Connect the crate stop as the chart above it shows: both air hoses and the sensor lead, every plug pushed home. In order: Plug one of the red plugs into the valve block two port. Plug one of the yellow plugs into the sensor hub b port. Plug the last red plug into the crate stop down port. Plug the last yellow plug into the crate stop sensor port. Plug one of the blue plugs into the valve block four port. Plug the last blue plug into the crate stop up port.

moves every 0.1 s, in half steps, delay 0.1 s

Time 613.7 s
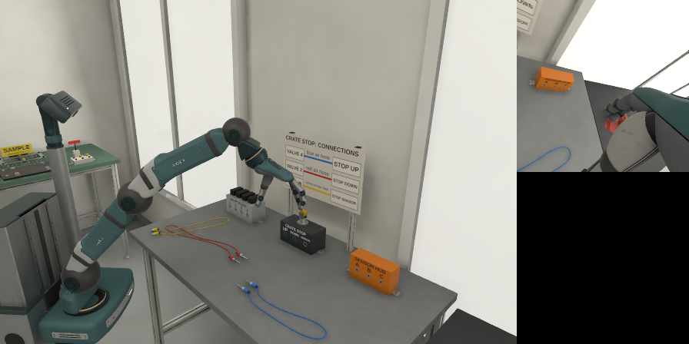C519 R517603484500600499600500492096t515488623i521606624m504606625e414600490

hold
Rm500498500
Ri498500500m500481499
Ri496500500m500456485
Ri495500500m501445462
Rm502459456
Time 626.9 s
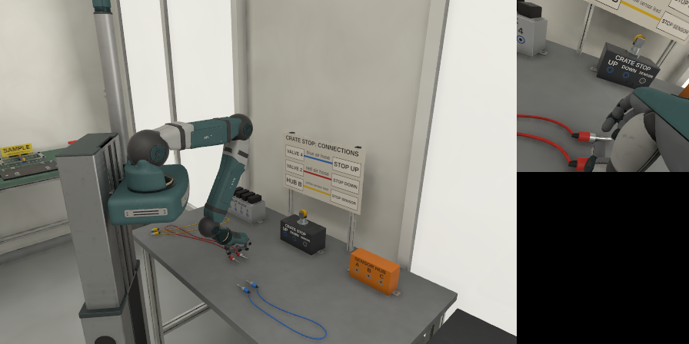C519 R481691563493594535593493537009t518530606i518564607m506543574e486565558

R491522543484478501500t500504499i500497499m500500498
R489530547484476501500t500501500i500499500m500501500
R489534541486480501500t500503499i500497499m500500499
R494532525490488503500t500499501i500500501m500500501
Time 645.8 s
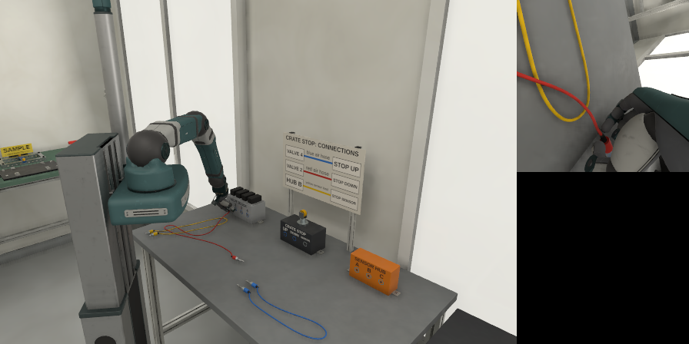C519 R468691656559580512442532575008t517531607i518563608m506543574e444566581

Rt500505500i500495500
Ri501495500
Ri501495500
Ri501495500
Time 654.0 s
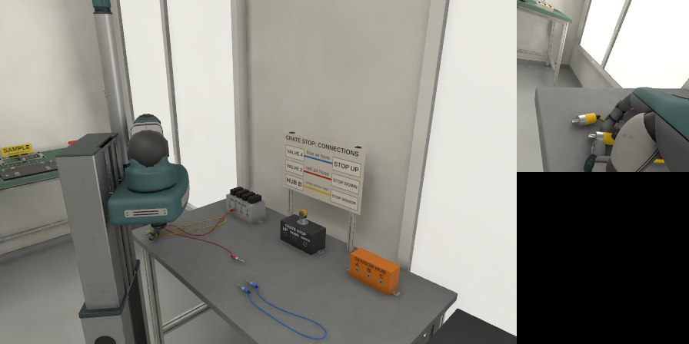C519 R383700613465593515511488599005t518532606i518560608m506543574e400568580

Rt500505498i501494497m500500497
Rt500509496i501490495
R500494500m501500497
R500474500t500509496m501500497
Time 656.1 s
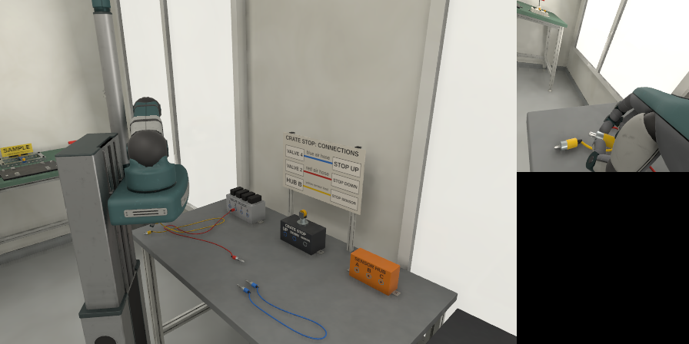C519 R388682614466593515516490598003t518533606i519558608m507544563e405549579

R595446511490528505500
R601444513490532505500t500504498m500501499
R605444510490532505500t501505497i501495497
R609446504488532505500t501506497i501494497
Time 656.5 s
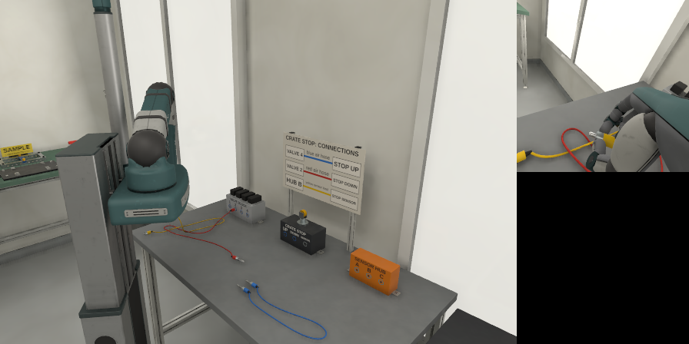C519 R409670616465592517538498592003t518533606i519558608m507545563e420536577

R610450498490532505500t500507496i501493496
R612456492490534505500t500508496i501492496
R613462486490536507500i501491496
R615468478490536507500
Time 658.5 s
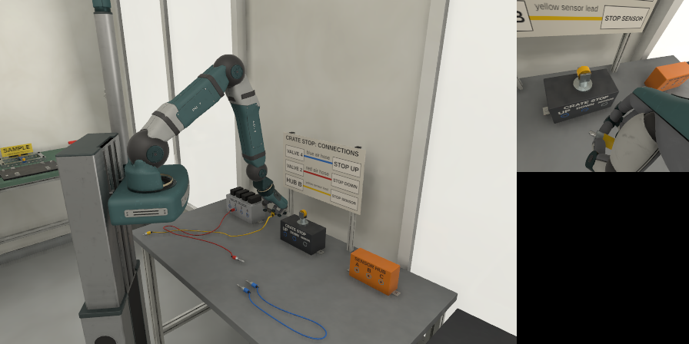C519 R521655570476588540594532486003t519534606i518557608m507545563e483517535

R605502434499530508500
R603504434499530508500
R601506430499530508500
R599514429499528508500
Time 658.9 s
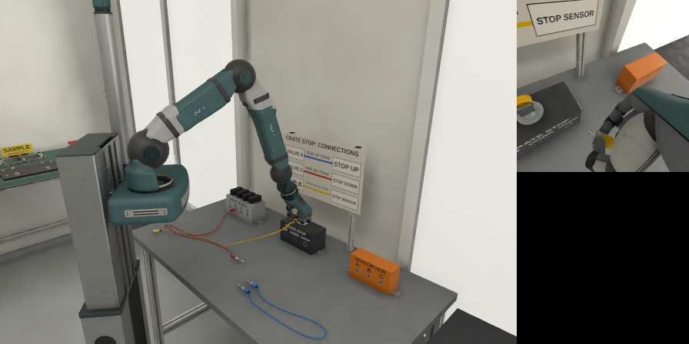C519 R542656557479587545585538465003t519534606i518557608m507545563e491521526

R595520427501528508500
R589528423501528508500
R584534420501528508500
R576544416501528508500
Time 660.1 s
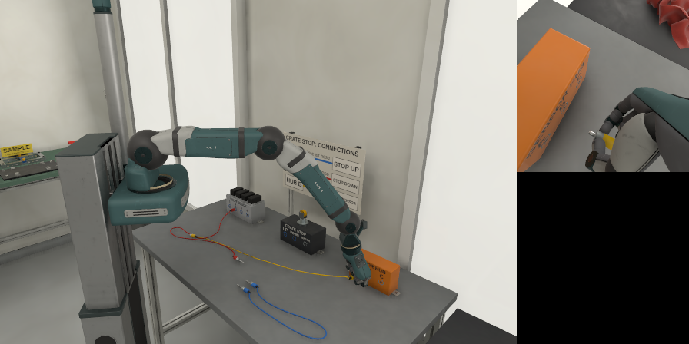C519 R585689513489583555543554428003t519534606i518557608m507545563e510570501

R542520521502504500500
R523508518
hold
Rt499507497i501493495
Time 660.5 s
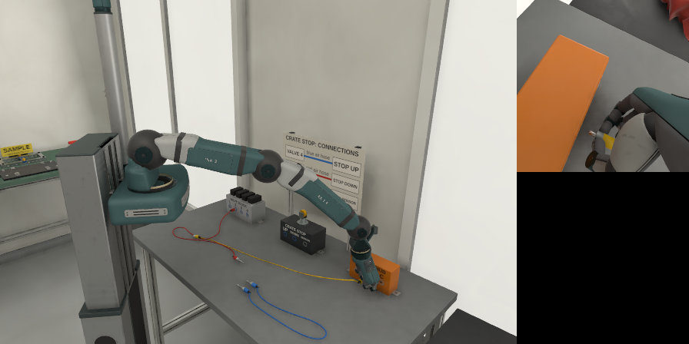C519 R591692516490582556542554427003t519534606i519557608m507545563e509582502

Rt499504498i501495497
Rt499503498i501496497
hold
hold
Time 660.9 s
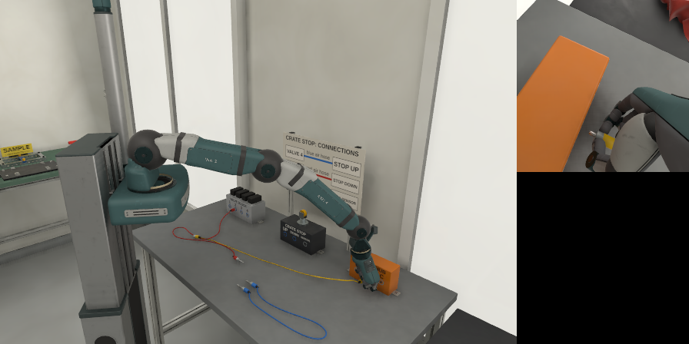C519 R591692516490582556542554427003t519534606i519558608m507545563e509581502

R502498500500498500500
R504498502498494500500
R506500506498490498500
R506500506498490498500
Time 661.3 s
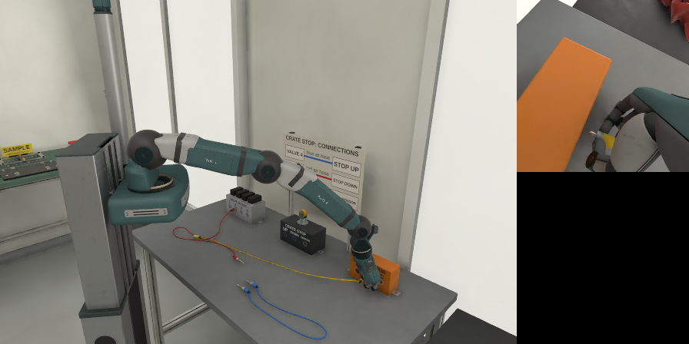C519 R592691516488583555545554429003t519534606i519558608m507545563e509583503

R509498507500492498500
R509498509
R511498509500498500500
R513500509
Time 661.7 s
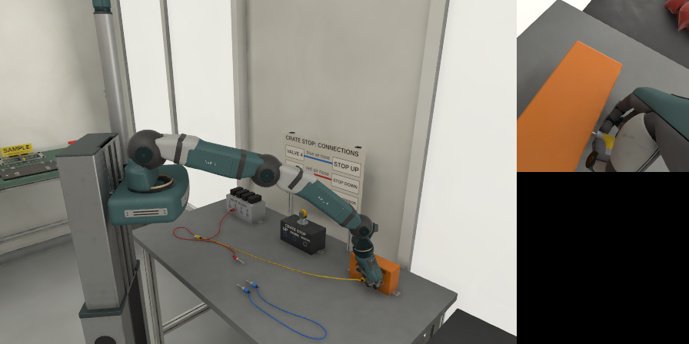C519 R594691518487583554548553430003t519534606i519558608m507545563e508587503

R509500507
hold
Rt501504498i500494497
Rt502505498i501493497
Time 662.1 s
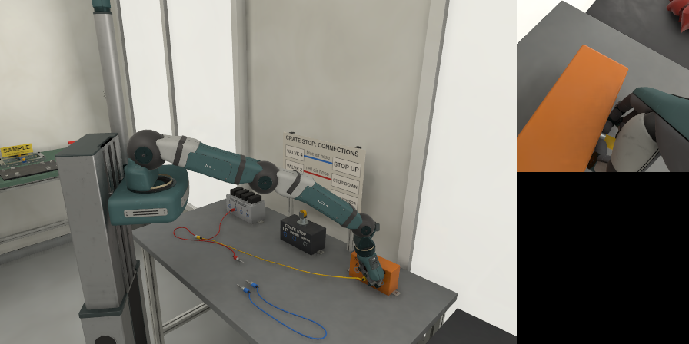C519 R595691519487583554548553430003t517534606i519558607m507545563e507590504

Rt502506497i501492496
Rt502507496
Rt502508496i502491495
R500500500
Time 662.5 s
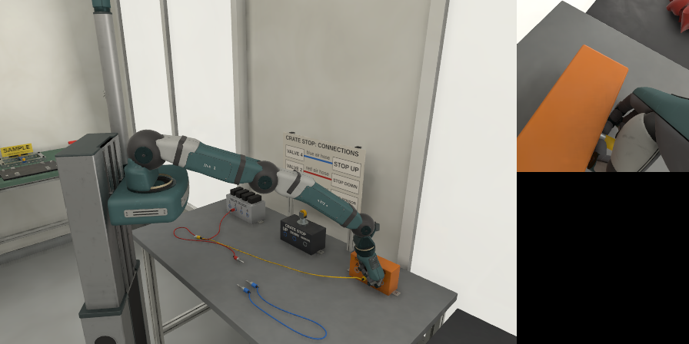C519 R595691519487583554549553430003t517534606i518557608m507545563e507590504

R494500494
R487500487500502500500
R483500481
R483500483500502500500t501507497i501493496
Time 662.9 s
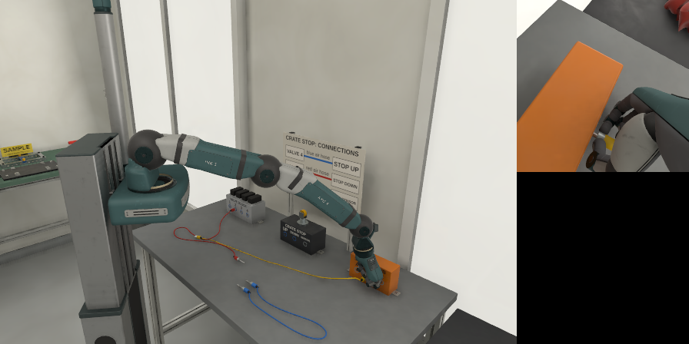C519 R592691517487583554548553430002t518534606i519557608m507545563e509583503

R489498491t500504498i500495497
R496500496t500503499i500496498
hold
hold
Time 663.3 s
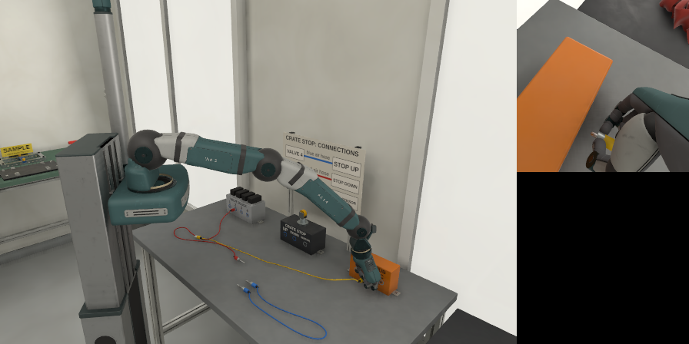C519 R591691516488583554548553430003t518534606i518557608m507545563e509580502

hold
hold
hold
R502498504500498498500
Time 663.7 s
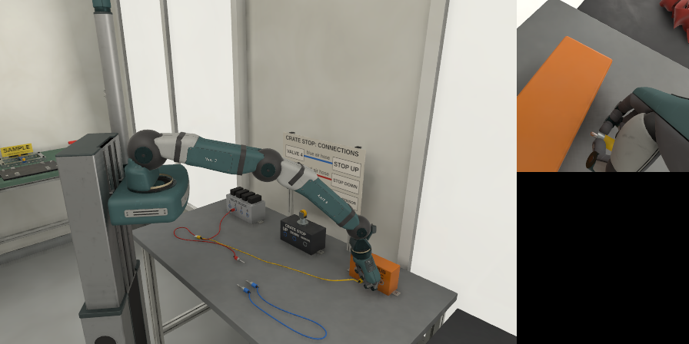C519 R591691515488583554548553430003t518534607i518557608m507545563e509580502

R504498506500496494500
R507498508499494492500
R509498507499494492500
R509498507499494492500
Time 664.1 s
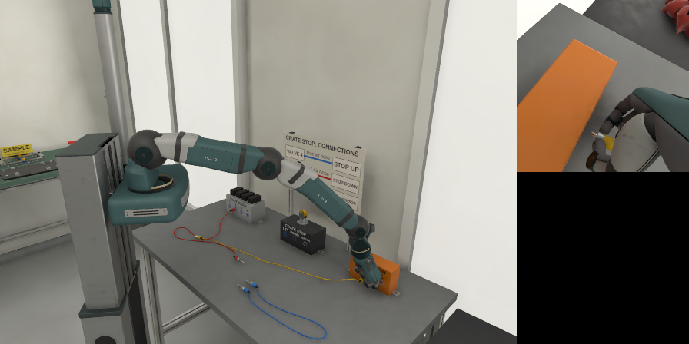C519 R592691517490584553553550431003t518534607i518557608m507545563e509579503

R511498509
R513496511500498498500
R511498511
R507500508
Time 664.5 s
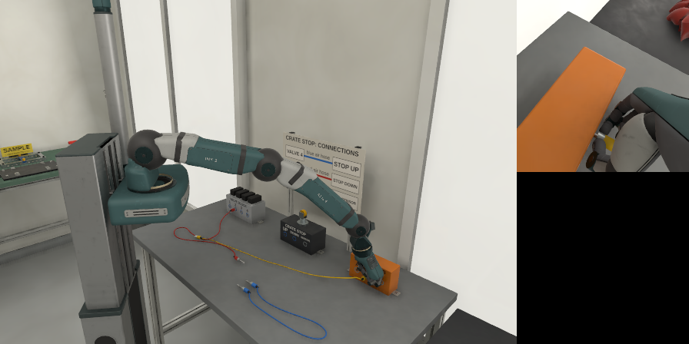C519 R595690519490584553555549432003t518534607i518557608m507545563e509582504

Rt501503498i501495497
Rt501504498i501494496
Rt501505498
Rt501506497i501493496
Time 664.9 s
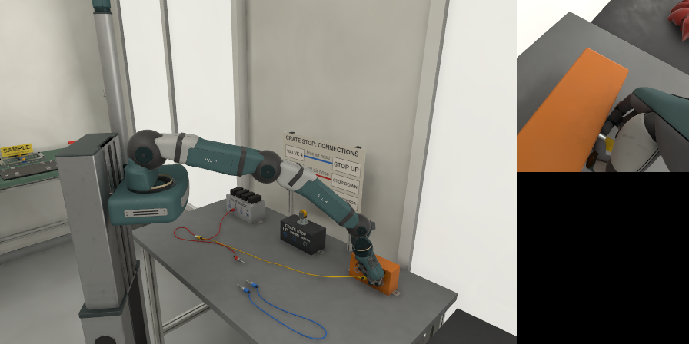C519 R595690519490584553555549432003t518534607i518557608m507545563e509582504

Rt502507496i502492495
Rt502508496i502491495
R496498496
R489498489500502500500t501508496
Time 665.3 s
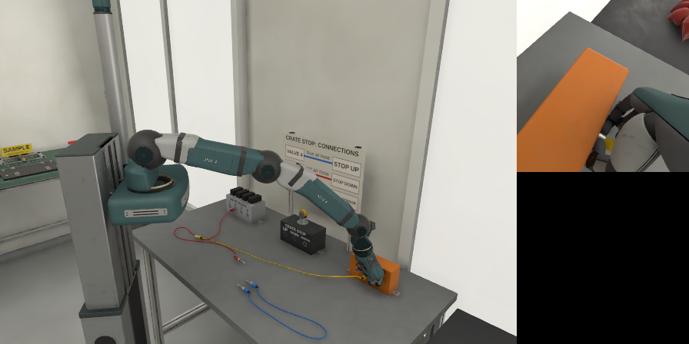C519 R595690519491584553555549432003t519534606i519557608m507545563e509581504

R483498485t500507497i501492495
R481500483500502500500t501505497i501494496
R487500487t500503499i500496498
hold
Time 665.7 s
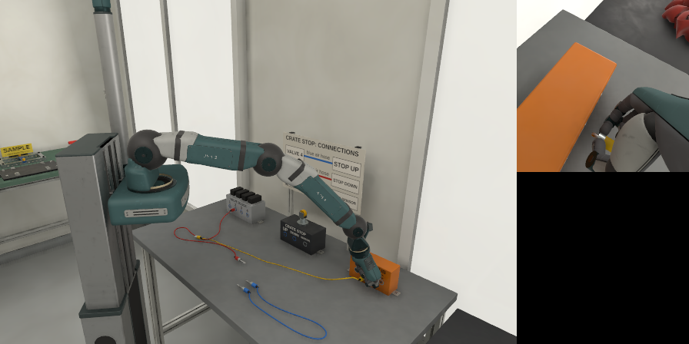C519 R591690516492584553554549432003t519534606i519557608m507545563e510576502

hold
hold
hold
hold
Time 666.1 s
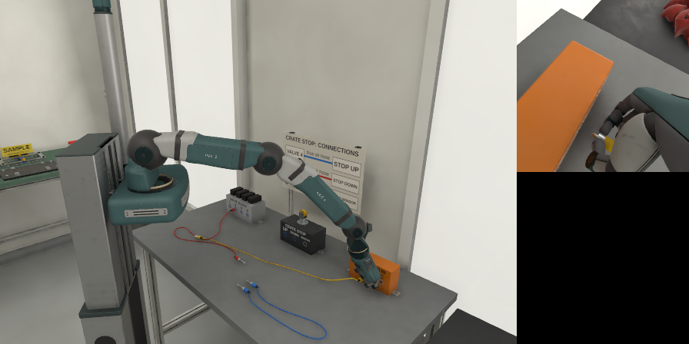C519 R591690516491584553554549432003t519533607i518557608m507545563e510576502

R502500502500498496500
R504502504499496492500
R504502504499496490500
R504502504499496490500
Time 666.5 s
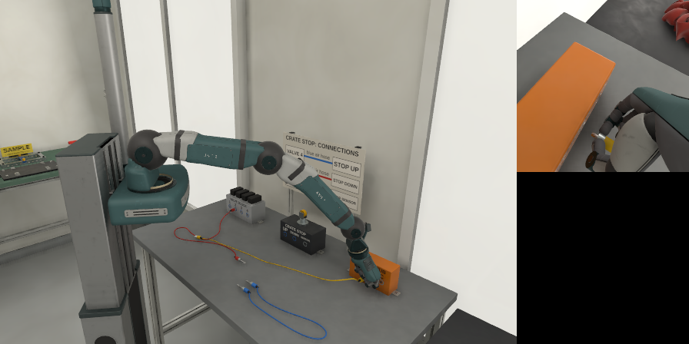C519 R592691516494585553558546433003t519533607i518557608m507545563e510575503

R506502504499494490500
R506502504499494490500
R507502508500496494500
R511502509500498496500
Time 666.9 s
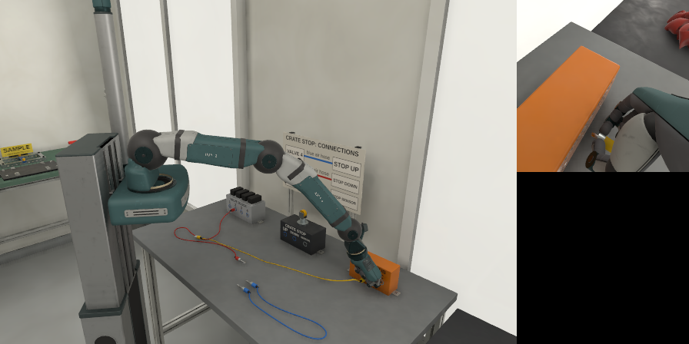C519 R594691517498585552563542435003t519533607i518557608m507545563e510575503

R513500509
R511500509
R507498508
Rt501504498i501496497
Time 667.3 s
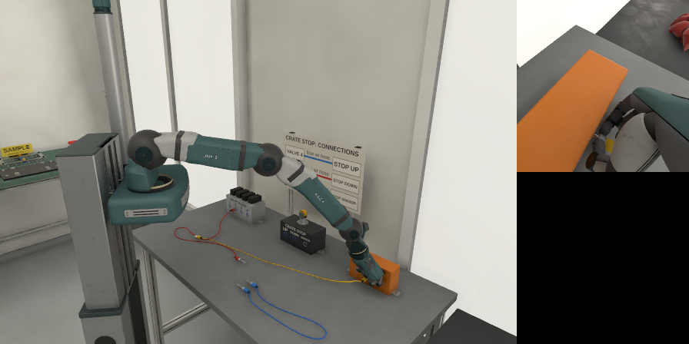C519 R596691519498585552564541435003t518533607i518557608m507545563e509577504

Rt501505498i501495497
Rt501506497i501494496
Rt501507496i501493496
Rt502508496i502492496
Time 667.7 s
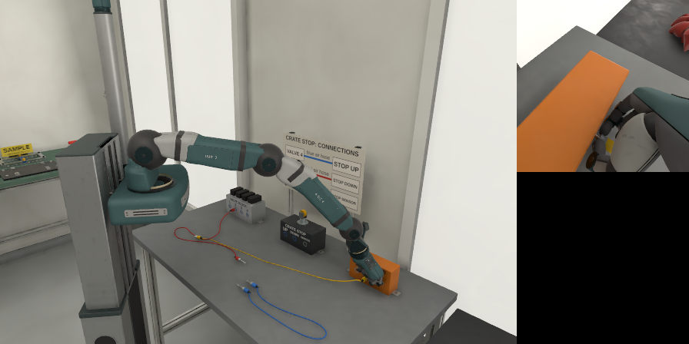C519 R596691519498585552564541435003t518533607i518557607m507545563e509577504

Rt502509495i502491495
R504500502498500506500t502514492i503487492m500500501
R506498504499500516500t502518490i503484489
R508498503498500524500t503519489
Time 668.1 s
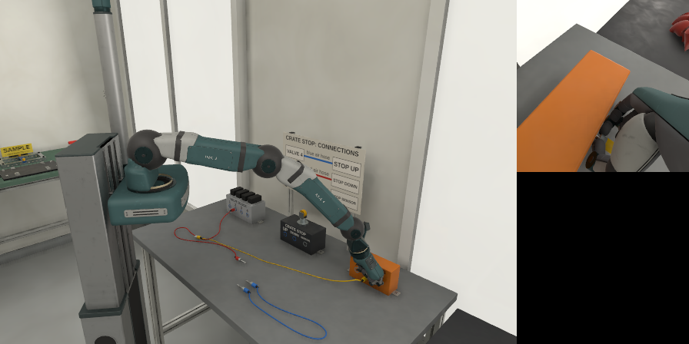C519 R596691519493585552562544435003t518533607i519557607m507545563e509580504

R508496503498498524500t503520488i504482488
Ri504483489m500500499
R504496504
R506496506e488534501
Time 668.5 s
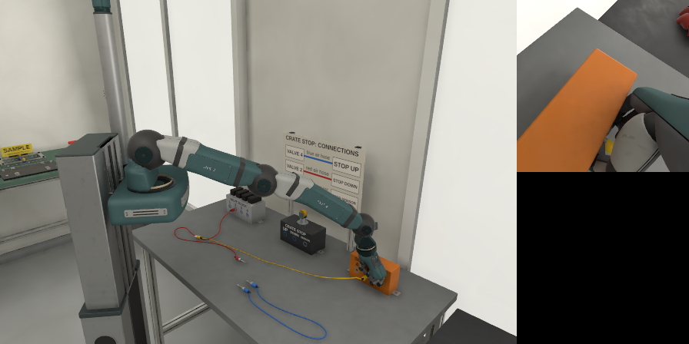C519 R596691519484585551557550435003t518533607i519556608m507545563e506593504

Re486542501
R506496506
hold
R502498502e512466501
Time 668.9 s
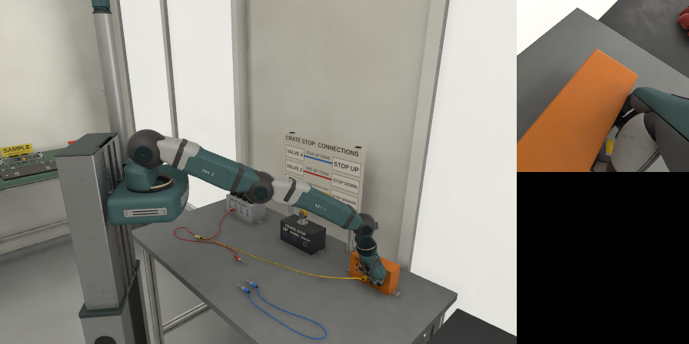C519 R596691519484584551557550435003t517533607i518557608m507545562e504599504

R498498502e520448503
Re512468501
hold
hold
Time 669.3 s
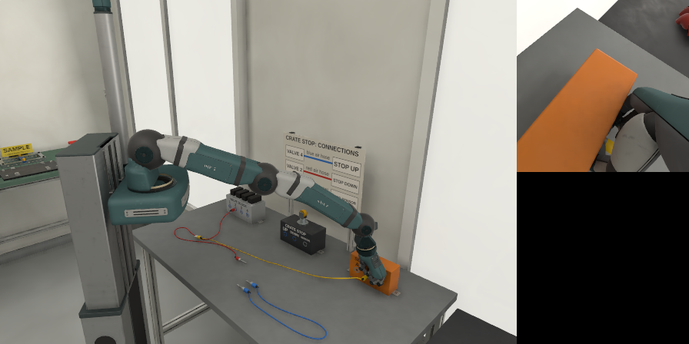C519 R596691519484585551557550435003t518533607i518557608m507545562e506592504

hold
Rt502512494i502490494
Rt500501500i500499500
Rt500498500i500502500
Rt500495501i499504500
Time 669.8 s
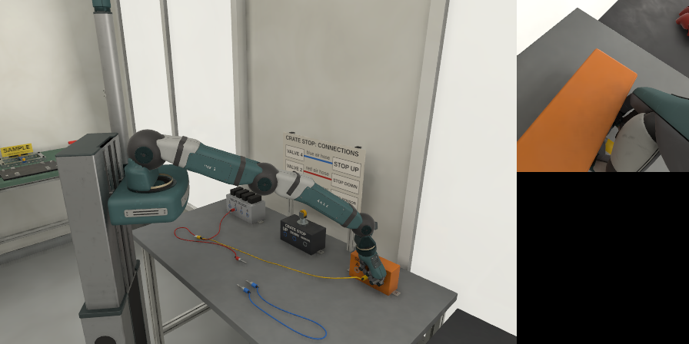C519 R596691520484585551557550435003t518533607i518557608m507545562e506592504

Rt500495500i499504500
hold
Rt501497500i500502500
hold
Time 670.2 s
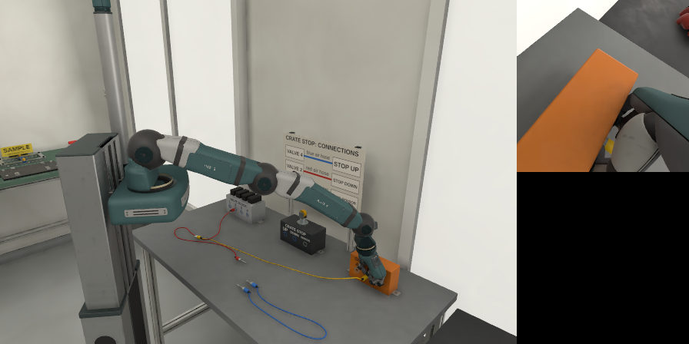C519 R596691520484585551557550435010t517529607i518561608m507545562e506592504

R500498498i500502499
Rt502499500
R498500498i500501500
R496502496t501503499m500498508
